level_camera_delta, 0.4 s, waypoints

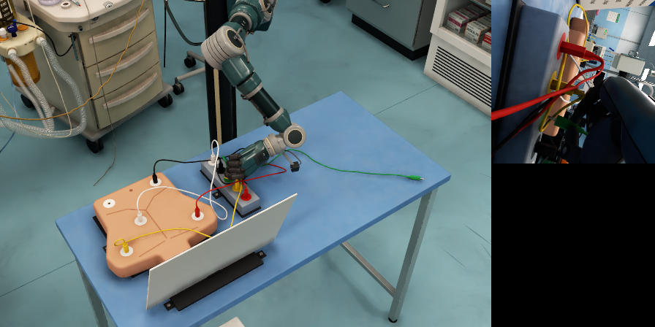R -69 1256 1289, -85 44 28, -34 -6 -94, 0, tips 18 37 105, 18 58 110, 6 45 62, -10 43 56, -22 42 51. Base. Camera 1340, -1 69 72, 100 1 0

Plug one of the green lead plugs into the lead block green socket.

R495501502500500500501t503522484i506476480m500499501r500500500l501500500 B500500500
